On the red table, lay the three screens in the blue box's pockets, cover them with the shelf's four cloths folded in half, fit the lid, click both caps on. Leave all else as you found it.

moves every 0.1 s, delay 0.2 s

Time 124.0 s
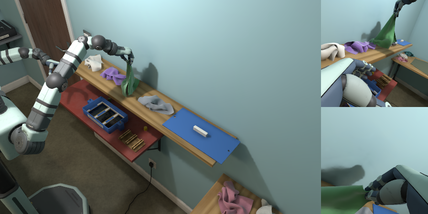C543 R461689536523597510589475539000t511535605i518542605m503542606r489539602e387679475 L349734564531545416406501466079t512506604i518415605m503415605r489415602e244716567

R482487489501494501500 L503505497497496498500
R478495487500494501500 L503506497497496498500
R474499486500493501500 L504508497497495498500
R472501486500492501500 L505509497496494498500
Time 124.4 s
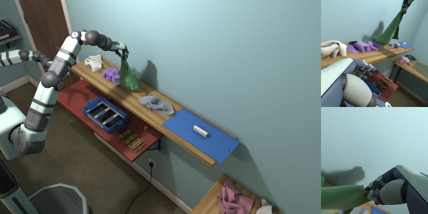C543 R454682534521597512585476547000t511535605i518542605m503542606r489539602e385675471 L350736564536541416408501461079t512506604i518415605m503415605r489415602e243717567

R470503486499492501500 L506510497495494497500
R470505488499493501500 L505510498495494497500
R471507490500493501500 L505510498496494497500
R472508492501493502500 L505509498496495497500
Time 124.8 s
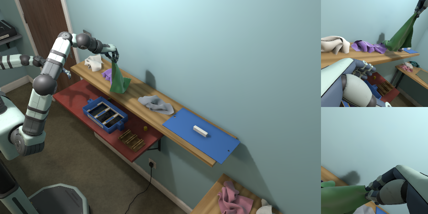C543 R441683528519597513579477556000t511536605i518542605m503542606r489539602e386666454 L353740563544535417411502454079t512506604i518415605m503415605r489415602e242720567

R473510494501494502500 L505508497496495498500
R475512497501495503500 L504508497496495498500
R476513499501495503500 L503508498496495498500
R478514502502496503500 L503507498497495498500
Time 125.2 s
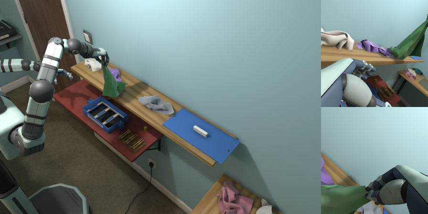C543 R429687526516597516574478563000t511536605i518542605m503542606r489539602e388664441 L355744562552528419415502447079t512506604i518415605m503415605r489415602e241723567

R478515503502496503500 L504506497497496498500
R478515503502496503500 L504507497497496498500
R479515503502496503500 L504507497497496498500
R479515503502496503500 L504506497497496498500
